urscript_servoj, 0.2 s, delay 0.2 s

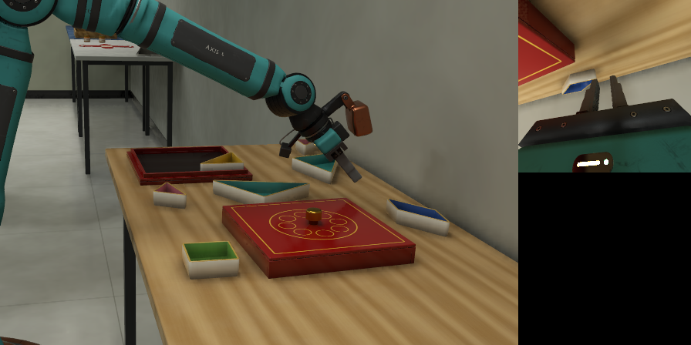R joints 34 10 105 -18 25 26, 715 -474 79, 46 -47 -75, 72 69 1, 20. Camera -533 -1137 458, 78 57 -27, 60 -80 4
servoj([0.5907, 0.1660, 1.8386, -0.3147, 0.4397, 0.4527])
rq_move(208)

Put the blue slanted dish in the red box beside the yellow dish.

servoj([0.6183, 0.3013, 1.6607, -0.7421, 0.7426, 1.1944])
